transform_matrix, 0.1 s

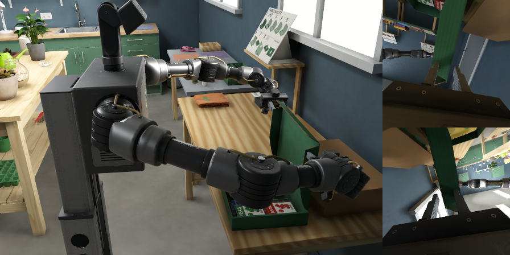R 674 -132 1099, -2 98 -18, -100 -1 4, 36. L 670 259 1097, 0 -98 -18, 100 1 -4, 36. Base. Camera 222 -1112 1658, 5 91 -41, 100 -7 -2
right matrix: -0.035 -0.999 -0.017 0.674 -0.176 -0.011 0.984 -0.132 -0.984 0.038 -0.176 1.099; gripper: 0.036
left matrix: -0.040 0.999 -0.001 0.670 0.175 0.006 -0.984 0.259 -0.984 -0.040 -0.176 1.097; gripper: 0.036
base: 0.000 0.000 0.000

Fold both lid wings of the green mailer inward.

right matrix: -0.035 -0.999 -0.014 0.675 -0.176 -0.008 0.984 -0.126 -0.984 0.037 -0.176 1.098
left matrix: -0.041 0.999 -0.001 0.670 0.175 0.007 -0.985 0.252 -0.984 -0.041 -0.175 1.097
base: 0.000 0.000 -0.001
